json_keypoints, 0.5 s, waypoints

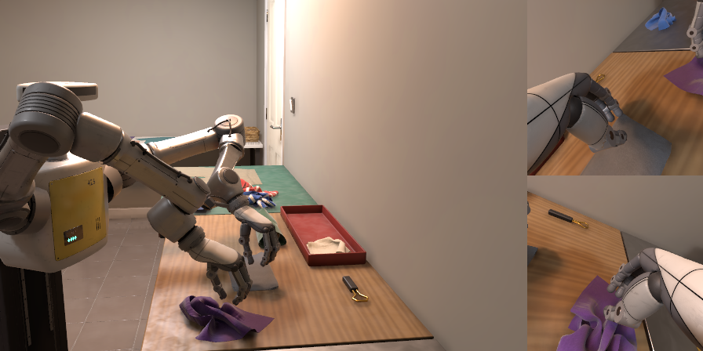R 610 -104 73, 8 14 -99, 99 6 9, 22, tips 15 31 134, 25 69 135, 7 70 135, -12 70 131. L 603 106 74, 7 -14 -99, -99 12 -9, 24, tips 15 -31 134, 25 -71 135, 6 -71 135, -11 -71 131. Base. Camera 997 -1060 571, -30 93 -21, 95 31 1
{"right": {"points": [599.9, -121.4, 191.3, 589.0, -105.8, 71.0, 630.6, -103.2, 74.9], "thumb": [15.4, 31.4, 134.0], "index": [24.8, 69.2, 135.3], "middle": [6.9, 69.6, 135.0], "ring": [-11.6, 70.2, 131.3]}, "left": {"points": [594.5, 123.0, 192.0, 581.5, 108.2, 71.6, 624.7, 103.0, 75.5], "thumb": [15.3, -30.9, 134.3], "index": [24.7, -70.7, 135.1], "middle": [6.0, -70.9, 134.9], "ring": [-11.1, -70.8, 131.3]}, "base": [0.0, 0.0, 0.000]}

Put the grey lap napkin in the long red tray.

{"right": {"points": [599.5, -120.8, 191.7, 588.5, -105.2, 71.3, 630.4, -102.6, 75.2], "thumb": [15.5, 31.1, 133.8], "index": [24.9, 69.2, 135.3], "middle": [6.9, 70.1, 135.3], "ring": [-11.5, 70.5, 131.7]}, "left": {"points": [572.4, 162.4, 189.6, 547.0, 178.0, 67.7, 602.1, 129.2, 72.2], "thumb": [13.0, -15.2, 134.0], "index": [24.7, -85.8, 135.1], "middle": [6.0, -85.7, 134.9], "ring": [-11.1, -86.1, 131.3]}, "base": [-0.1, -0.1, 0.000]}
